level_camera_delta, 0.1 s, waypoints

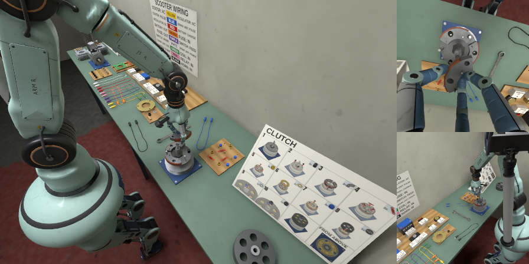R -85 549 513, -1 100 0, -35 -1 94, 18, tips 0 -40 146, 5 0 148, -5 0 148. Base. Camera 736, -1 73 68, 100 2 0

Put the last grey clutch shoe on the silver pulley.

R505496488500475499505t500509498i483493489m518493489 B500500500
